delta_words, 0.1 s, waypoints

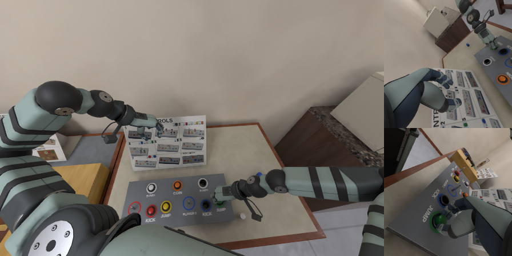R 124 636 128, 0 100 0, -100 0 6, 19, tips 12 22 104, 21 54 106, 5 54 105, -8 35 47. L -148 387 292, 0 100 0, -91 0 -41, 34, tips 13 -16 105, 20 -62 106, 5 -62 106, -8 -34 55. Base. Head 16 49. Camera 1519, 0 76 65, 100 0 0

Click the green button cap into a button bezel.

R right 1 up 6 near 1 open 4t500497500i500504500m500504500r500500500 L right 0 close 1t500501500i500499500m500500500r500500500 B500500500 E499500
